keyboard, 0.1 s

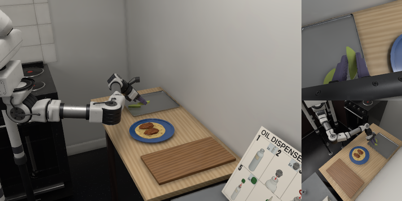R -52 791 1595, 67 69 27, 37 0 -93, 20. Base. Camera 863, -1 44 90, 100 2 0

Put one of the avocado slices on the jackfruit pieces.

> r2 s21 x3
